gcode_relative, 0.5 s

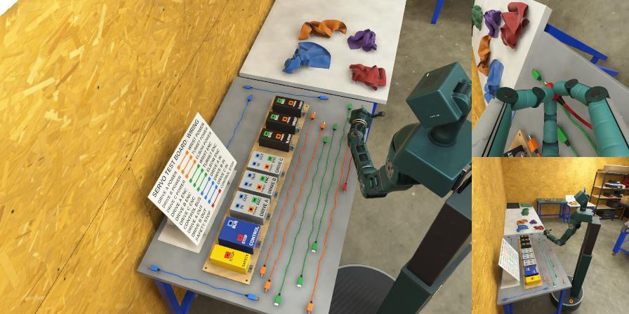R 519 -444 79, 42 -66 -62, -26 57 -78, 4, tips 0 -3 145, 12 7 151, -12 7 150. Base. Camera -207 841 1556, 49 -38 -78, -66 -75 -5

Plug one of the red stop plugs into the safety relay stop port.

G91 G1 X-10.5 Y18.7 Z29.4 A-5.0 B-13.3 C1.3 S0.0
M100 (index) 0.0 0.0 -1.0
M100 (middle) 0.0 0.0 -1.0
